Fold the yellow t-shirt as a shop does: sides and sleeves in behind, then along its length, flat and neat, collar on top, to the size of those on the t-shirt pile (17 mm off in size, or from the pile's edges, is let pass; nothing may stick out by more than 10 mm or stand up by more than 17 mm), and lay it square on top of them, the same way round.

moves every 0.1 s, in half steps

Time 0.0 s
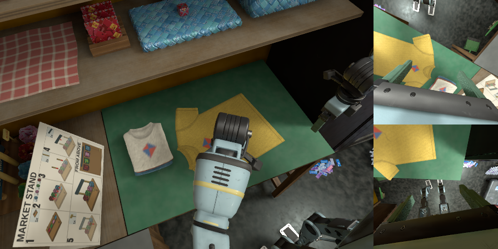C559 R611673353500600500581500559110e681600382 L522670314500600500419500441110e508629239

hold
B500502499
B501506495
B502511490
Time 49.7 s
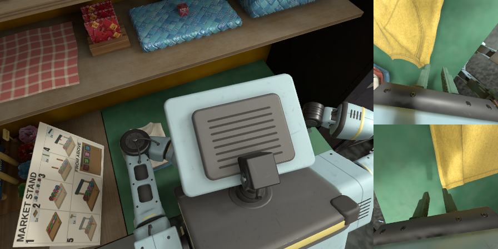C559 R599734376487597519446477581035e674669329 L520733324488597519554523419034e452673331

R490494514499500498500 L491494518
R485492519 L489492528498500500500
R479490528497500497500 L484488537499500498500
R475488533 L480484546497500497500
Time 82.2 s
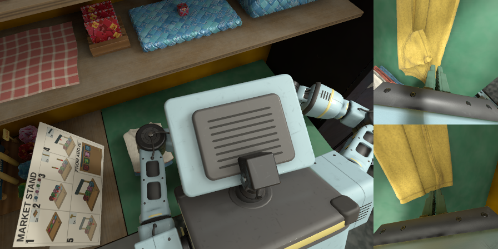C559 R577731409480593529448464578005e657683354 L530730348480594529552535422004e465669334

R490510524483500487500 L476510531483500487500
R487512526479500484500 L473514534479500486500
R488514522479500486500 L476516531479500486500
R492518516481500487500 L484520523481500487500
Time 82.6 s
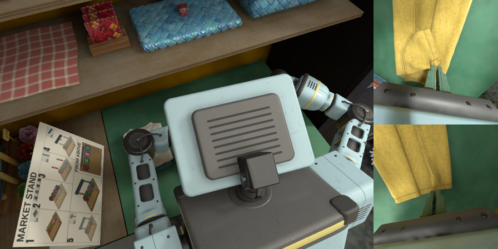C559 R575734414490598515445482582005e647685362 L525733354490598514555518418004e455673332

R497522512485500488500 L490522514485500488500
R498524508486500490500 L493524511486500488500
R499526506488500491500 L496526507488500491500
R499526504489500493500 L499526506491500494500
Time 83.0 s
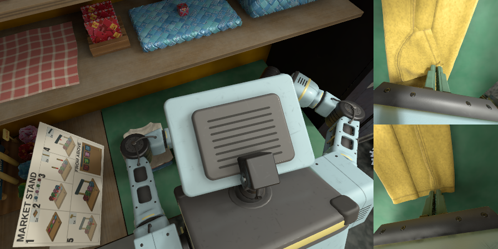C559 R574739416497600504444495583005e639688367 L523739357498600504556505417004e451679330

R502526500493500496500 L502524500493500496500
R504524499495500497500 L505522497495500497500
R503520497 L507518496497500497497
R503516495499500498497 L507514496
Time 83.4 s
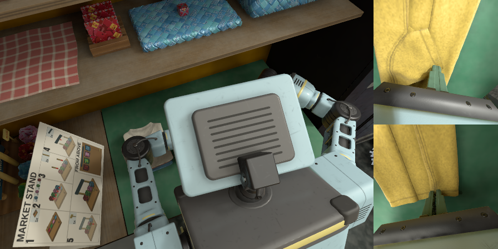C559 R575744415499600500444499583002e637689368 L524743356500600500556500417000e452683330

R504512493 L506512493498500500507
R503508495500500500507 L505508495
hold
L500504498
hold
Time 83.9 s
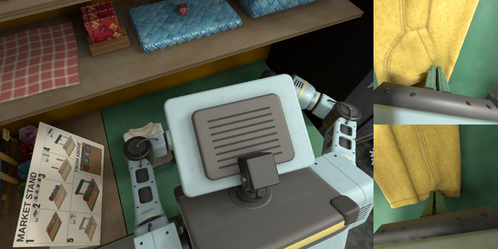C559 R575745415500600500444499583004e638690367 L525744355500600500556500417004e452683330

hold
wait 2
R502502500500500500536 L500502500500500500536
R502498500 L500500500
R500492500500502500500 L500494500
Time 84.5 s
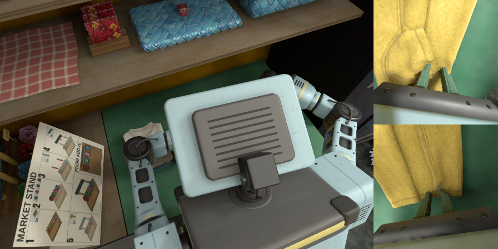C559 R576745414500600500444499583030e638690367 L525744355500600500556500417033e452683330

R500486500 L500488502500498500500
R500482500500504500500e501486502 L498482501500496500500
R500478500500506500500 L498478500500494500500
R500476500500506500500 L500476502500492500500
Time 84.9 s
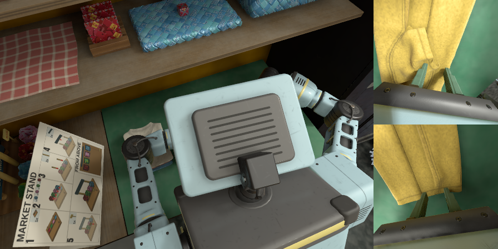C559 R576740415500600501447499585040e638688367 L525740355500600500559500419040e452682330

R500478498500508500500 L499476504500492500500
R502480499500510500500 L499478504500492500500
R502480499500512500500 L499478504500488500500
R503478497500516500500 L498478508500484500500
